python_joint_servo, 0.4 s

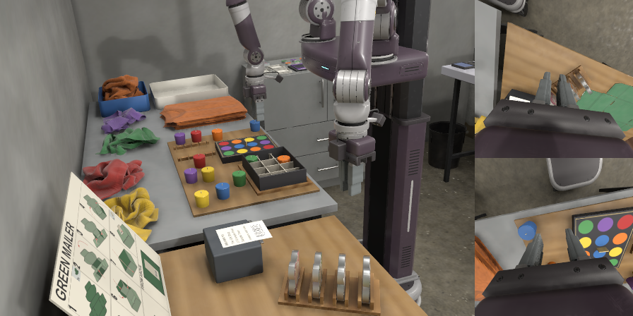R joints 6 39 34 121 -3 -14 -3, 293 -208 90, 0 1 -100, 1 100 1, 46. L joints 54 53 2 97 -1 27 -42, 314 543 158, 0 1 -100, -20 98 1, 16. Torso joints 827. Base. Camera 746 1337 634, -21 -89 -40, -96 26 -8
right.servo_j([0.097, 0.689, 0.587, 2.103, -0.046, -0.236, -0.047])
right.gripper.move(0.046)
left.servo_j([0.946, 0.929, 0.034, 1.697, -0.014, 0.477, -0.735])
left.gripper.move(0.016)
torso.move(0.827)
base.move(0.000, 0.000, 0.000)

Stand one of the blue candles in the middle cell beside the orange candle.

right.servo_j([0.349, 0.727, 0.582, 2.049, 0.006, -0.217, -0.350])
left.servo_j([0.946, 0.930, 0.034, 1.696, -0.015, 0.477, -0.734])
